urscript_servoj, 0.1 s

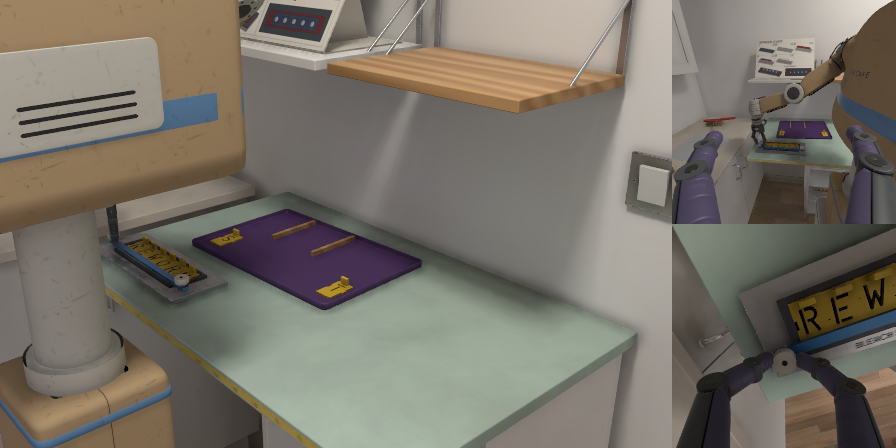R joints 49 -11 18 31 60 -66 141, 476 -279 40, 0 1 -100, -92 40 1, 20, tips 0 -18 145, 0 18 146. L joints -13 52 39 131 -66 50 152, 249 232 444, 12 -99 -7, -99 -12 2, 126, tips 0 75 146, 0 -74 147. Torso joints 724. Base. Camera -879 311 614, 70 -61 -37, -66 -75 -1
servoj([0.8555, -0.1866, 0.3224, 0.5399, 1.0412, -1.1567, 2.4695]) # right
rq_move(215) # right
set_thumb([0.000, -0.018, 0.145]) # right
set_index([0.000, 0.018, 0.146]) # right
servoj([-0.2272, 0.9029, 0.6880, 2.2878, -1.1468, 0.8750, 2.6589]) # left
rq_move(0) # left
set_thumb([0.000, 0.075, 0.146]) # left
set_index([0.000, -0.074, 0.147]) # left
set_torso([0.724])
set_base([0.000, 0.000, 0.0000])

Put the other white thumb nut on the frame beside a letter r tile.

servoj([0.8607, -0.1917, 0.3308, 0.5301, 1.0446, -1.1372, 2.5110]) # right
rq_move(246) # right
set_thumb([0.000, -0.010, 0.143]) # right
set_index([0.000, 0.006, 0.142]) # right
servoj([-0.2272, 0.9032, 0.6877, 2.2870, -1.1470, 0.8755, 2.6586]) # left
